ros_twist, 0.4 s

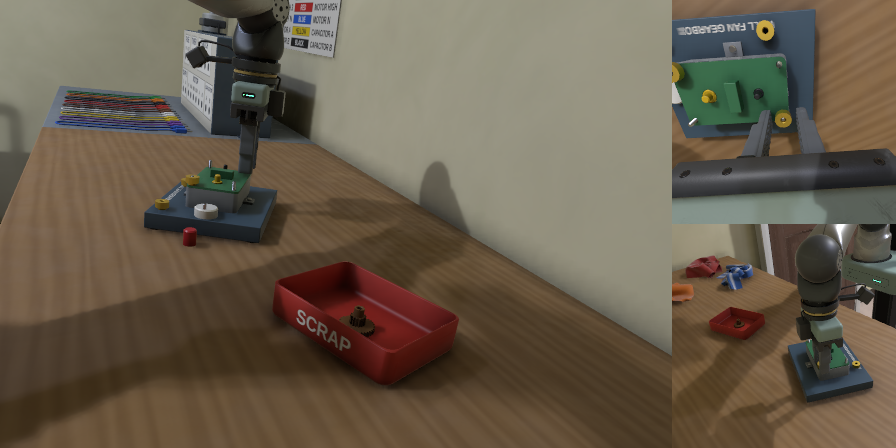R 662 379 71, 0 0 -100, 39 92 0, 27. Camera 449 -385 256, 42 85 -32, 91 -40 14

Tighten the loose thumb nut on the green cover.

twist: {linear: {x: 0.000, y: 0.000, z: 0.000}, angular: {x: 0.00, y: 0.00, z: 2.24}}
gripper: {position: 0.027}
